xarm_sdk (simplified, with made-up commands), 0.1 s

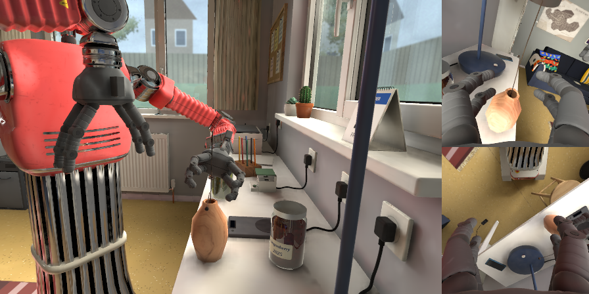R 440 -95 253, 0 0 -100, 0 100 0, 126, tips 18 -74 147, 18 74 147, -18 74 147, -18 -74 147. L 523 95 167, 59 -79 -17, -72 -61 33, 69, tips 18 42 144, 18 -42 144, -18 -44 144, -18 42 144. Camera 877 -311 363, -62 76 -20, 77 64 2
right.set_servo_cartesian([440.0, -95.3, 253.0, 180.0, -0.1, 179.9])
right.set_gripper_position(850)
right.move_thumb(18.4, -73.8, 146.7)
right.move_index(18.4, 73.6, 146.7)
right.move_middle(-18.4, 73.6, 146.7)
right.move_ring(-18.4, -73.6, 146.7)
left.set_servo_cartesian([522.7, 95.3, 166.6, 117.7, -68.2, 10.9])
left.set_gripper_position(462)
left.move_thumb(18.4, 42.1, 144.2)
left.move_index(18.4, -42.5, 143.7)
left.move_middle(-18.4, -43.5, 144.4)
left.move_ring(-18.4, 42.5, 143.7)

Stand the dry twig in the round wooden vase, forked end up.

right.set_servo_cartesian([439.9, -95.3, 253.1, 180.0, -0.1, 179.9])
left.set_servo_cartesian([502.1, 113.3, 171.6, 117.7, -68.2, 10.9])
left.set_gripper_position(499)
left.move_thumb(18.4, 44.2, 146.2)
left.move_index(18.4, -44.8, 146.4)
left.move_middle(-18.4, -45.2, 146.6)
left.move_ring(-18.4, 44.8, 146.4)
